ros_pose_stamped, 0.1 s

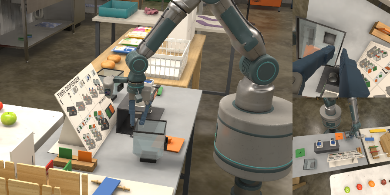R 443 311 160, 0 0 -100, 96 27 0, 19. Base. Camera -145 1697 888, 34 -86 -38, -92 -38 4
pose: {position: {x: 0.4432, y: 0.3113, z: 0.1603}, orientation: {x: 0.604, y: 0.797, z: 0.000, w: 0.001}}
gripper: {position: 0.0195}
base: {forward: 0.0000, left: 0.0000, turn_left: 0.000}

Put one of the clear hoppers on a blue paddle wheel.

pose: {position: {x: 0.4447, y: 0.3115, z: 0.1336}, orientation: {x: 0.605, y: 0.796, z: -0.002, w: 0.002}}
base: {forward: 0.0001, left: -0.0002, turn_left: 0.000}
